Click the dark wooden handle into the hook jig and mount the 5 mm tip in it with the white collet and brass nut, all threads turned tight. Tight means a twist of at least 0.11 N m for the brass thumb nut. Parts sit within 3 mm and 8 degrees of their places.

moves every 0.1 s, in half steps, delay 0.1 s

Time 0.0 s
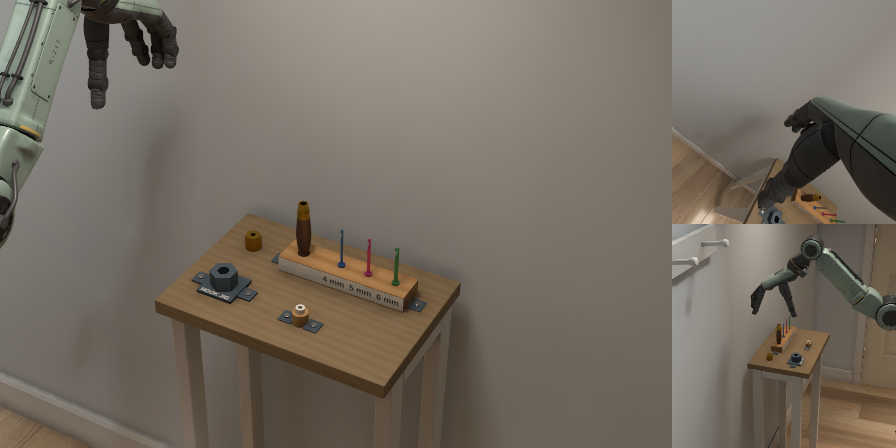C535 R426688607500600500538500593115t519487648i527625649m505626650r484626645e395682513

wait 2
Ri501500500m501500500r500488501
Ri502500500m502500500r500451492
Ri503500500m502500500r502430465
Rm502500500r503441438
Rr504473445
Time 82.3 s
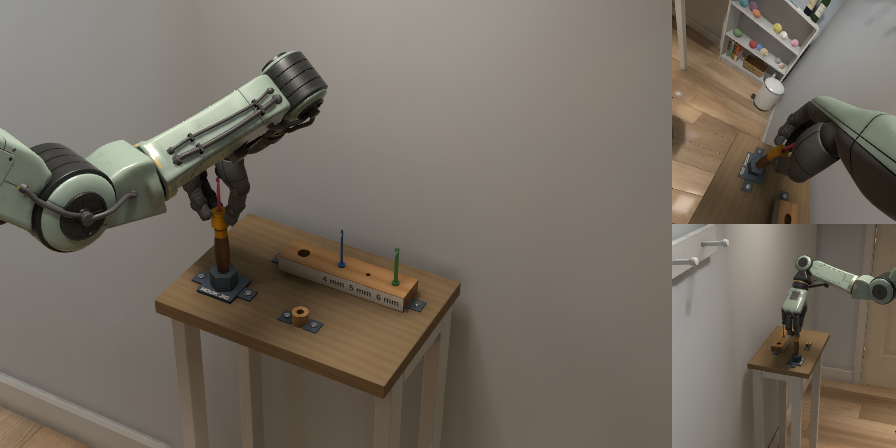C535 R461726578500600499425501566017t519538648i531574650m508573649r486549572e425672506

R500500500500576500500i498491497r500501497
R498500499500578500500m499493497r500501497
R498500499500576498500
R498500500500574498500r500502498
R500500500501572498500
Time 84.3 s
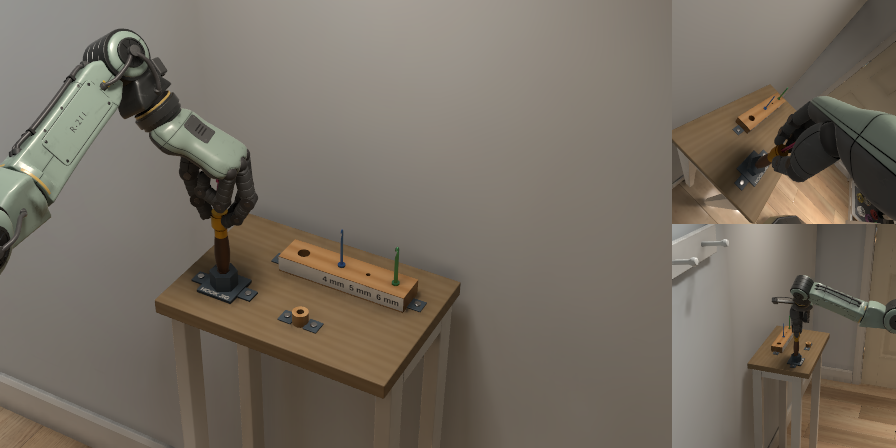C535 R460726579500600500595500468016t519538648i531574650m508573649r486552567e395687505

R500500500498564500500
R500500500500550500500
R500500500500530500500
hold
Rt502510498i498494498m500497499
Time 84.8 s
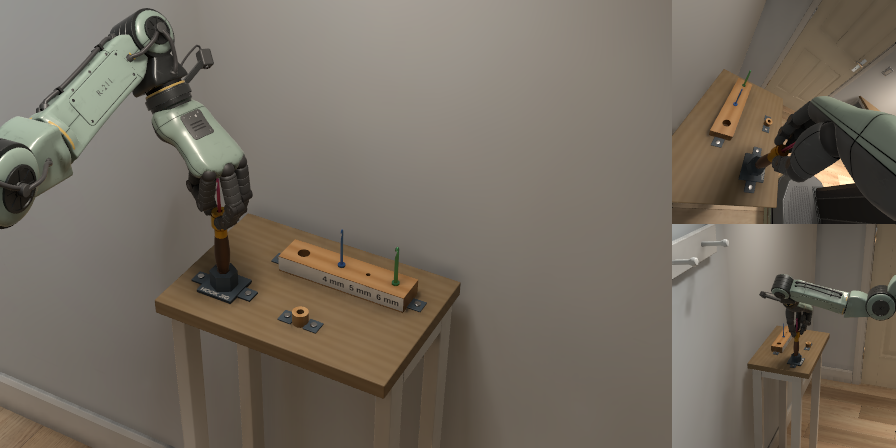C535 R460726579500600500570500428016t519538648i531574650m508573649r486552567e401675519

hold
Rt502508498i499495499
Rt500503499i500498499m500499499
Rt499500500i501500500m500500499
Rm500501500
R500500500500498500500t500499500i500501500
R500500500500482500500m500501500
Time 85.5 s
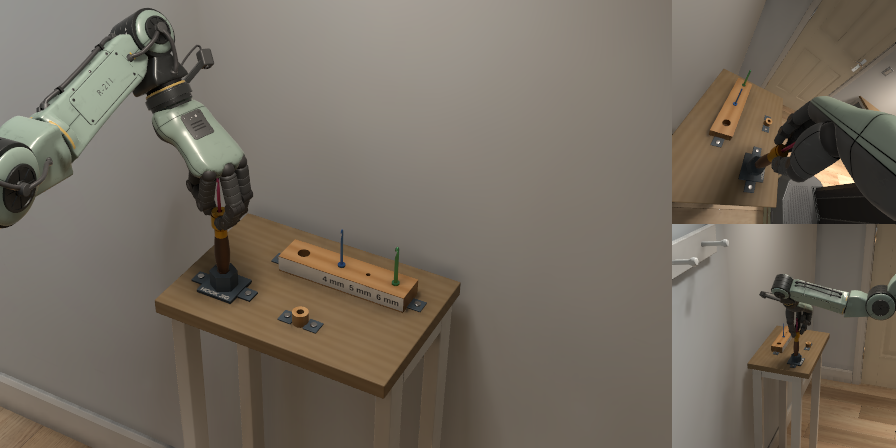C535 R460726579500600499570500429020t519536649i532575650m508574649r486552567e401675519

R500500498500462500500t500497500i499503500m500503500
R498500499500444500500t500495500i500504500m500505500
R498500499500430500500t500496500m500505500
R500500498500424500500t500499500i500503500r500498504
R501500498502422500500r500497507
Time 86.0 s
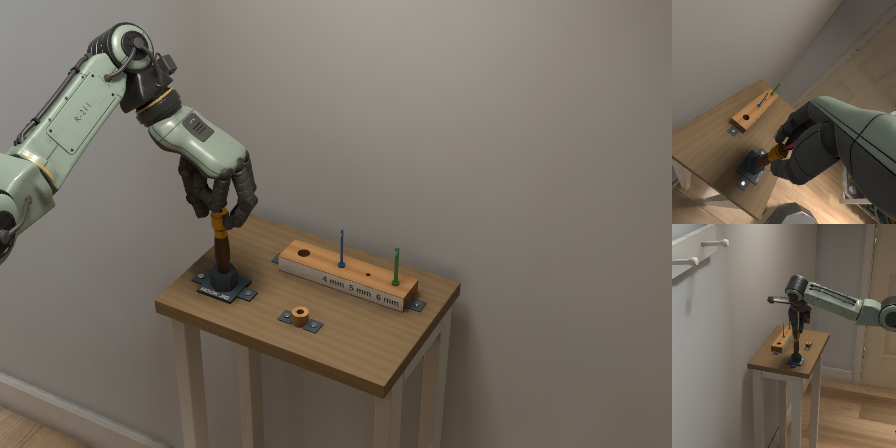C535 R460726578500600499595500470029t519531649i531579650m508580649r486552567e396684509

R500500500502424500500r500497508
R500500500502426500500r500499507
R500500500502428501500t500499500r500500505
R501500498500432502500r500500504
R501500498500434500500
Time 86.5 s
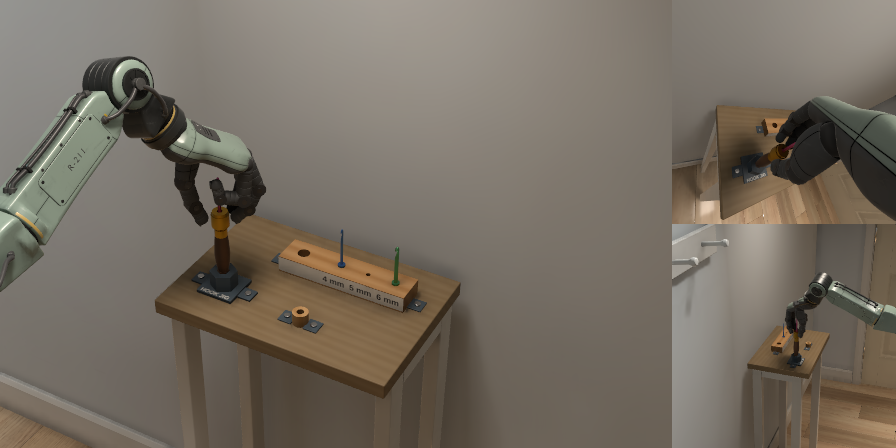C535 R460726578500600499591501541030t519532649i531581650m508580649r486549578e393693492

R500500500502436501500m501500501
R500500500502436501500
R502502500500436502500
R502502500500436502500
R502500500500436502500
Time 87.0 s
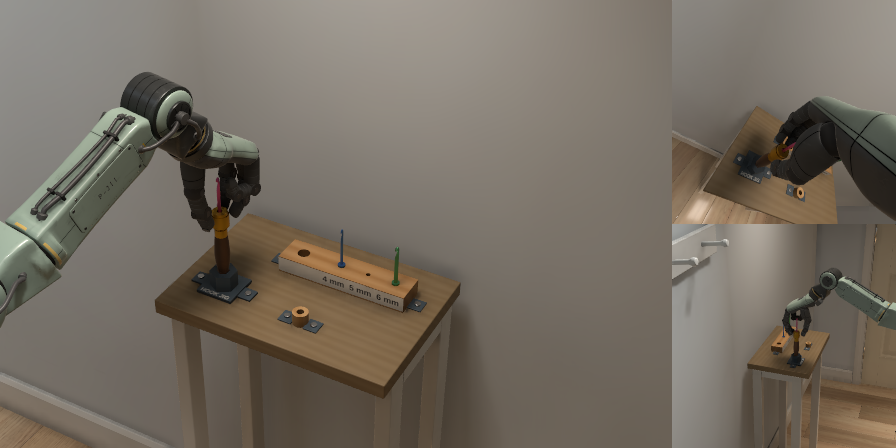C535 R460726578501600499550501587030t519531649i531581650m508581650r486549580e396694486

R500500500500434502500
R500500500500432502500
R502500500500428502500
R502500500499426502500
R502500500499424502500
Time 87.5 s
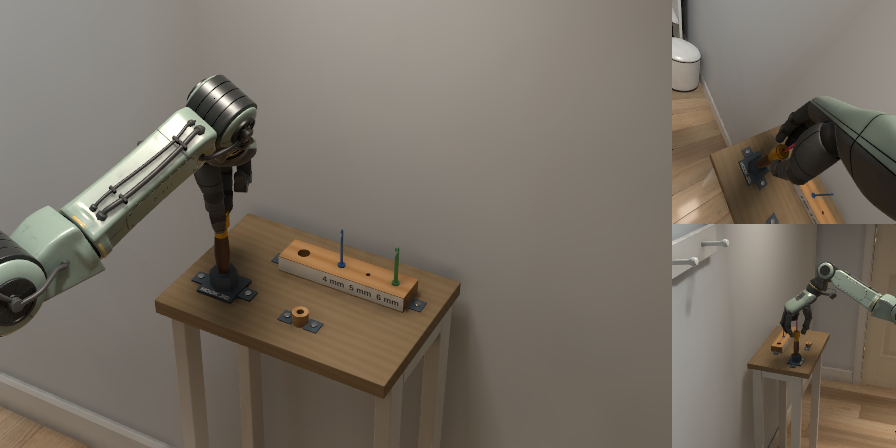C535 R460726578501600500485501599030t519531649i531581650m509580650r486549580e407690490

R500500500499424502500
R500498500499424502500
R500498502499424502500
R500498502499428502500
R500498500499434502500
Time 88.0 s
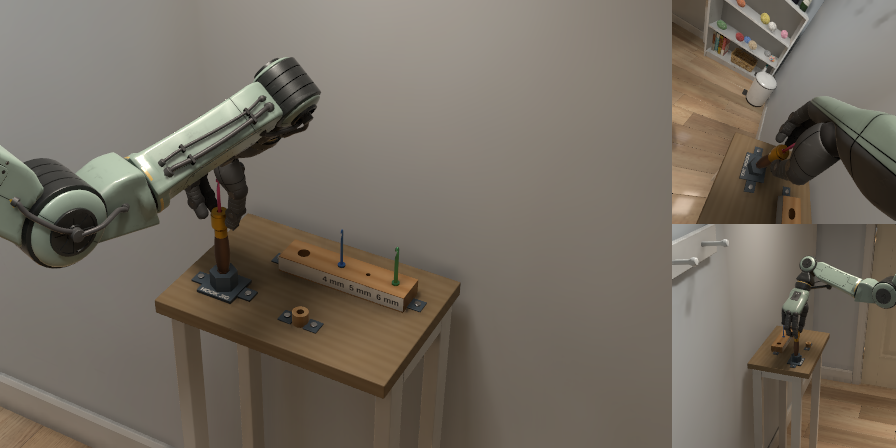C535 R460726578500600500423501563030t519531649i531581650m509580650r486549580e423676503

R500498500500440500500
R500498500500444500500
R500498500500448500500
R500498502500458500500
R500500502498466500500
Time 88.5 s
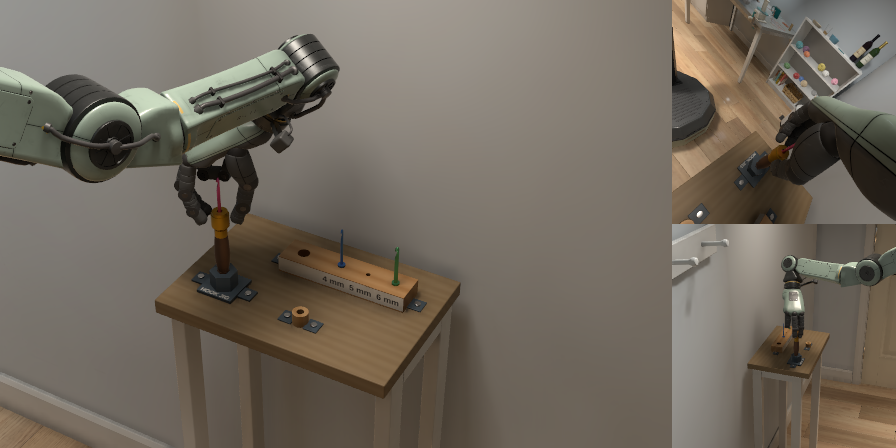C535 R460726578500600500401500513030t519531649i531581650m509580650r486549580e432657517

R500500500500472500500
R500498500500484500500
hold
hold
hold
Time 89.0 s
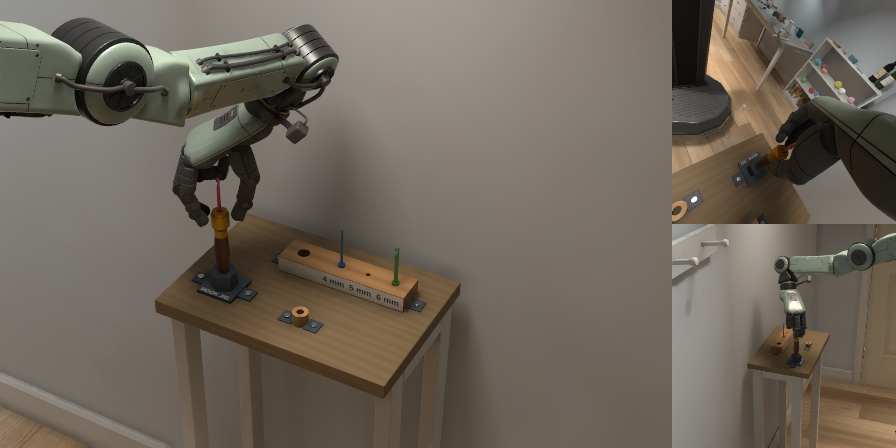C535 R460726578500600500400500497030t519531649i531581650m509580650r486549580e436643525

Rt500503500i500497500m500496500
Rt500505500i500494500m500494500
Rm500494500
Rt500504500i500494500m500494500
Rt500499500i500494500m500499499
R500500500500504498500i500494500
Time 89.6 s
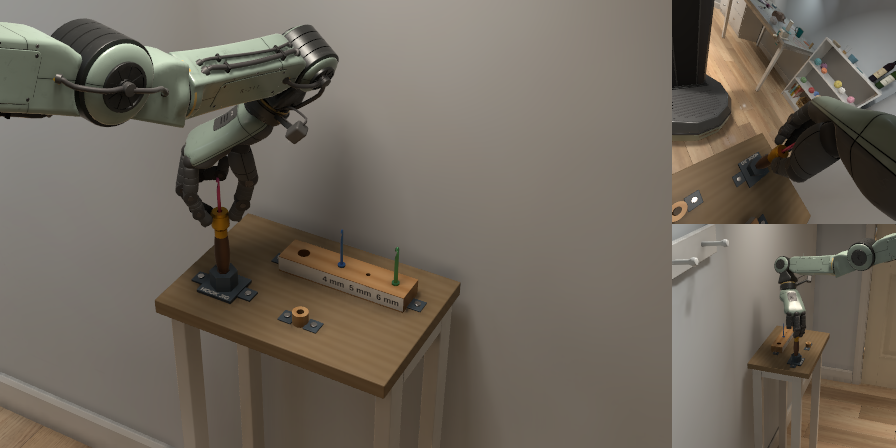C535 R460726578500600499400500497021t519535649i531575650m509575651r486549580e436643525

R500500500500514498500t500505499i499498499m499496498
R502500500500526500500t501511498i498496498m499492498r500500497
R502500500502534500500t502517496i498493497m499490497r500500496
R500500500502542500500t501512497i499494498m500493498
R500500498500548500500t501512496i499492497m500492497r500500497
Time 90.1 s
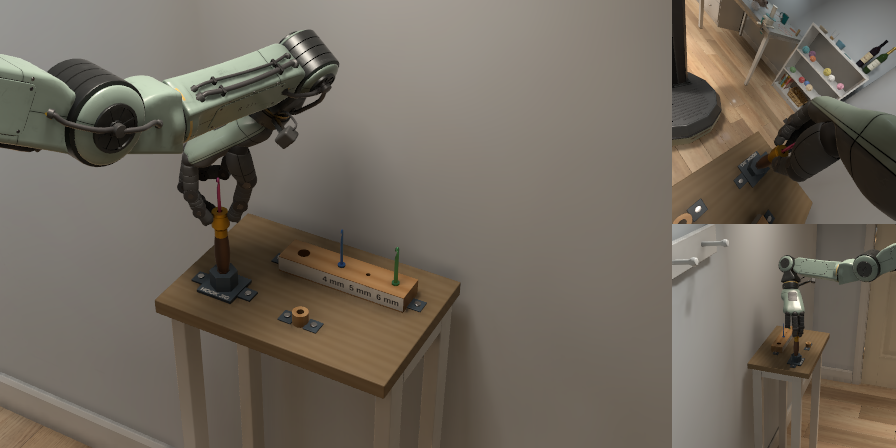C535 R461726578500600499401501515017t519537649i531573650m508573650r486549577e433655518

R500500498500552500500t501514496r500500497
R500502500500558500500t501512497r500500497
R502500500502564500500t502515496m500491497r500501497
R501500498502570500500i498492497m500491496r500501497
R500502498500576500500r500501497
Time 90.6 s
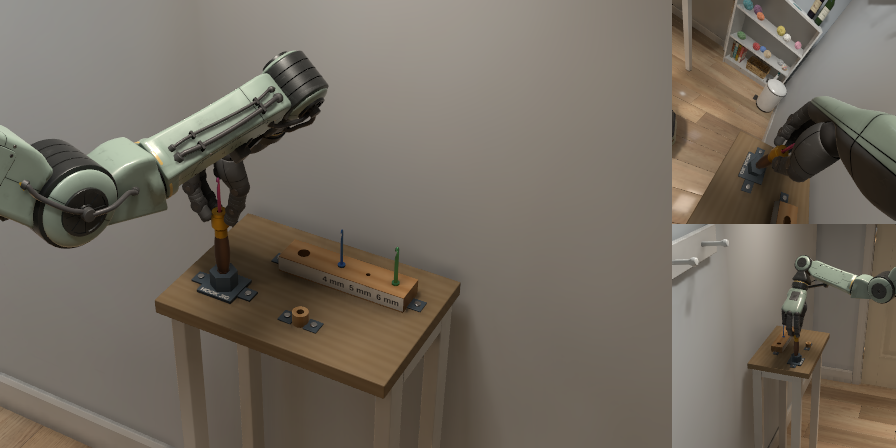C535 R460726578500600499422501563017t519537649i531572650m508573650r486549572e425673505

R500502498500578500500r500501497
R500500498500578500500
R500500498500576498500
R500500498500574498500r500501499
R500500498500572498500
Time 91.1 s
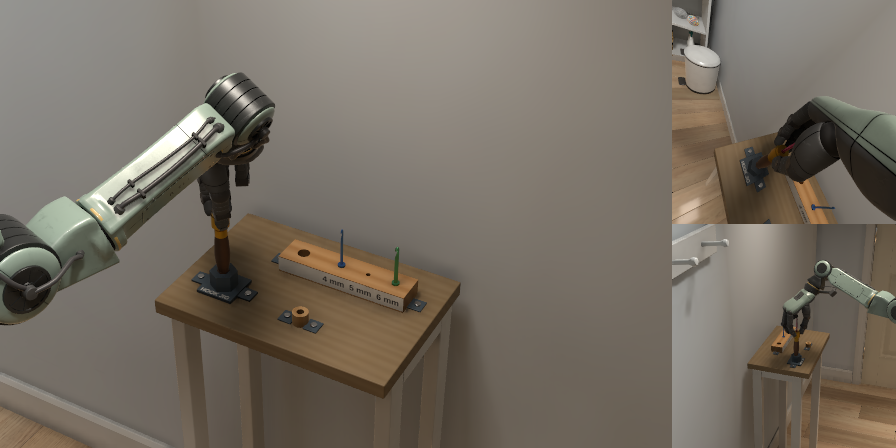C535 R460726578500600499486501599016t519537648i531572650m508573650r486550569e410688491

R500500498500568498500
R500500498500566498500
R500500498500566498500
R498500499500564498500
R498500499500564498500
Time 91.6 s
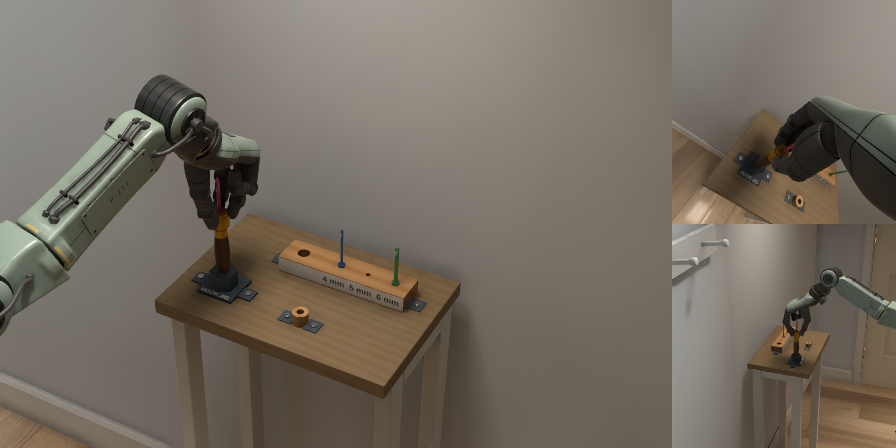C535 R460726578500600500550500587016t519537648i531573650m508573650r486551568e397694486

R500502498498564499500
R500500498498566499500
R498500499498566499500
R498502500498568500500
R500502500498572500500
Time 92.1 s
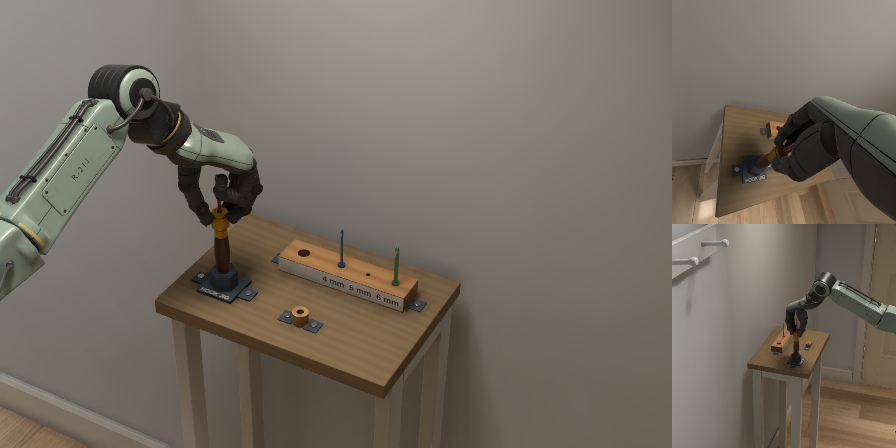C535 R460726578500600500591500541016t520538648i531573650m508573650r486551568e393694490

R498500499498574499500
R498500500498574499500t500515495i499492498
R498502500498576500500
R500500500498578500500
R500500500498574500500
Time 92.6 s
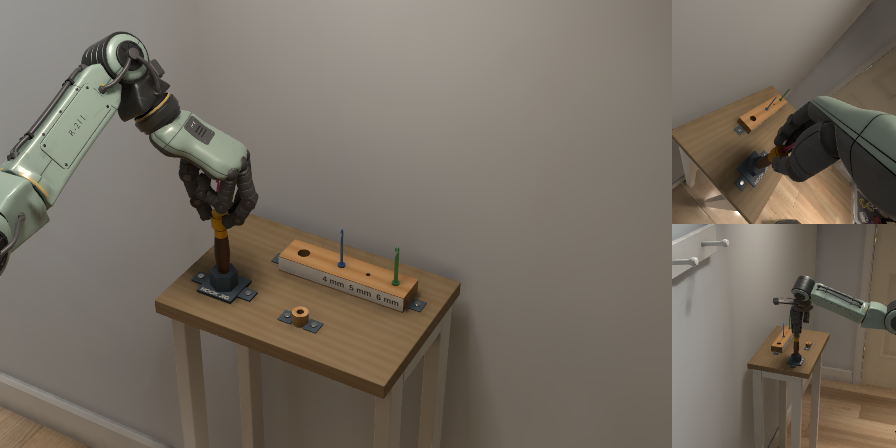C535 R460726578500600501595500470016t519538648i532572650m509573650r486551568e395686506

R498500500498560500500
R498500500498544500500
R500500498500522500500
Rt500514496i498493498
Rt500511497i498495498m499492497
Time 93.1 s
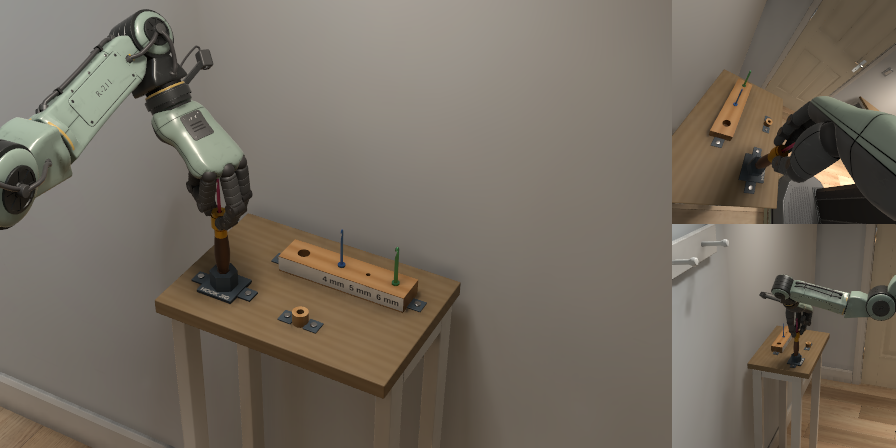C535 R460726579501600500570499428016t519537648i532572650m509573650r486551568e401675519

Rt500512497
Rt500508498i499496499m500494498
Rt500502500i500499500m500499500
Rt500500499i501500500m500501500
Rt500499500i500501500m500501500
R500500500500494500500m500501500
